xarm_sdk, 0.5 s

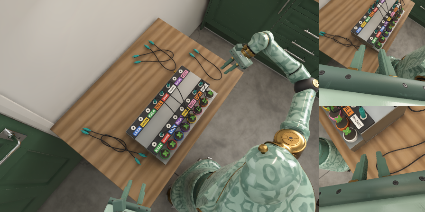R 512 -369 122, 13 63 -77, 98 -21 0, 20. L 352 295 372, 42 -57 -70, -80 -59 0, 30. Base. Camera 353 247 1030, 22 -24 -95, -63 -78 5
right.set_servo_cartesian([511.8, -368.9, 121.9, -179.9, -39.8, 77.9])
right.set_gripper_position(158)
left.set_servo_cartesian([352.2, 295.4, 372.0, 179.9, -45.2, -53.5])
left.set_gripper_position(235)
base.move(0.0, 0.0, 0.0)

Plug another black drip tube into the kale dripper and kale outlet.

right.set_servo_cartesian([513.0, -367.7, 121.5, -179.8, -39.7, 77.9])
left.set_servo_cartesian([353.6, 296.7, 371.2, 179.7, -45.2, -53.3])
base.move(-10.9, -13.7, 0.0)
